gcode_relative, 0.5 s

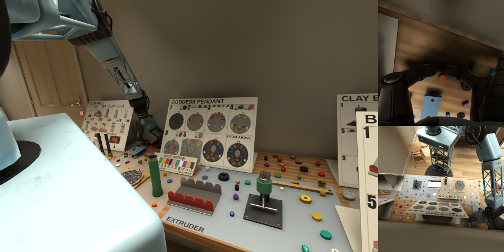R 566 746 786, 17 4 -98, 63 -77 7, 12, tips 0 -21 158, 30 120 161, 0 15 160, -30 119 162. Camera 153 -163 1141, 59 77 -26, 78 -62 -8

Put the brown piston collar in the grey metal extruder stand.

G91 G1 X0.0 Y0.4 Z12.1 A0.0 B0.0 C0.0 S0.0
M100 (index) 0.0 -0.1 0.1
M100 (ring) 0.0 -4.6 3.1
